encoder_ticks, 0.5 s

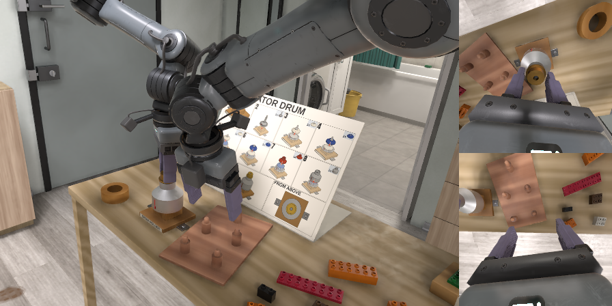R joints 51 64 -106 132 -37 -56 -60, 264 -228 173, 29 5 -96, 18 -98 0, 80. L joints 57 10 -99 90 -74 -32 141, 329 -1 125, 0 0 -100, 45 90 0, 43. Torso joints 607. Base. Camera -156 -654 537, 67 63 -40, 70 -71 6
2631,2775,845,3550,1626,1412,1368,80,2702,2166,920,3068,1205,1684,3651,43,607,0,0,2048

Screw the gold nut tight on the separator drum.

2632,2775,846,3550,1626,1412,1369,80,2695,2169,930,3066,1199,1678,3762,24,607,0,0,2048
